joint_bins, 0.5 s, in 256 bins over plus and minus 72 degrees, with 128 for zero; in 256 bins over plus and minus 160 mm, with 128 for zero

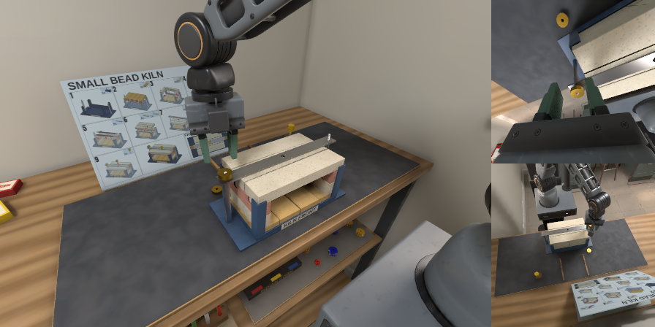R joints -27 21 98 3 65 43, 448 213 185, -8 2 -100, -29 -96 1, 40. Torso joints 519. Base. Camera 109 360 410, 70 -43 -57, -53 -85 -1

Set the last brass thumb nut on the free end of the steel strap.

140 164 91 136 146 102 109 128 128 128 128
